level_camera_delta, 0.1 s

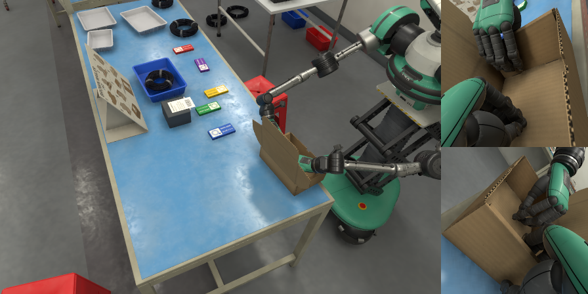R 238 1019 860, -15 95 -27, 54 -15 -83, 23, tips 16 30 123, 21 69 125, 4 69 124, -13 67 122, -27 69 109. L 320 1028 748, -15 98 11, 81 18 -55, 0, tips 14 -47 122, 22 -50 125, 4 -47 123, -13 -51 122, -28 -53 109. Base. Camera 1794, 1 76 65, 100 -1 0

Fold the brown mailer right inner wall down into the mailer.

R498498499496498497484t500517495i500489497m500496499r500497500l500499500 L502513499499500498500t505472483i496519491m501506497r500499500l500500500 B500500500
